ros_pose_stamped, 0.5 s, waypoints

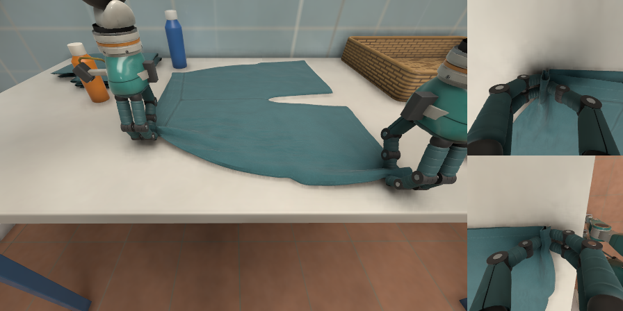R 407 -258 15, 1 -1 -100, -100 0 -1, 11, tips 0 -14 142, 12 14 144, -12 13 144. L 523 170 15, 1 1 -100, 100 0 1, 5, tips 0 10 140, 12 -11 143, -12 -13 143. Base. Head 0 42. Camera 192 0 246, 74 0 -67, 0 -100 0
right_pose: {position: {x: 0.4073, y: -0.2575, z: 0.0152}, orientation: {x: -0.709, y: 0.705, z: -0.007, w: 0.000}}
right_gripper: {position: 0.0108}
right_thumb: {thumb_x: 0.0000, thumb_y: -0.0141, thumb_z: 0.1422}
right_index: {index_x: 0.0115, index_y: 0.0144, index_z: 0.1442}
right_middle: {middle_x: -0.0115, middle_y: 0.0132, middle_z: 0.1441}
left_pose: {position: {x: 0.5233, y: 0.1698, z: 0.0148}, orientation: {x: -0.705, y: -0.709, z: -0.005, w: 0.001}}
left_gripper: {position: 0.0048}
left_thumb: {thumb_x: 0.0000, thumb_y: 0.0098, thumb_z: 0.1404}
left_index: {index_x: 0.0115, index_y: -0.0114, index_z: 0.1431}
left_middle: {middle_x: -0.0115, middle_y: -0.0127, middle_z: 0.1433}
base: {forward: 0.0000, left: 0.0000, turn_left: 0.000}
head: {pan: -0.002, tilt: 0.734}

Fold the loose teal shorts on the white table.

right_pose: {position: {x: 0.4063, y: -0.2578, z: 0.0104}, orientation: {x: -0.708, y: 0.706, z: -0.006, w: -0.003}}
right_gripper: {position: 0.0043}
right_thumb: {thumb_x: 0.0000, thumb_y: -0.0117, thumb_z: 0.1437}
right_index: {index_x: 0.0115, index_y: 0.0113, index_z: 0.1454}
right_middle: {middle_x: -0.0115, middle_y: 0.0100, middle_z: 0.1453}
left_pose: {position: {x: 0.5238, y: 0.1701, z: 0.0117}, orientation: {x: -0.705, y: -0.709, z: -0.005, w: 0.003}}
left_gripper: {position: 0.0073}
left_thumb: {thumb_x: 0.0000, thumb_y: 0.0121, thumb_z: 0.1436}
left_index: {index_x: 0.0115, index_y: -0.0122, index_z: 0.1451}
left_middle: {middle_x: -0.0115, middle_y: -0.0132, middle_z: 0.1453}
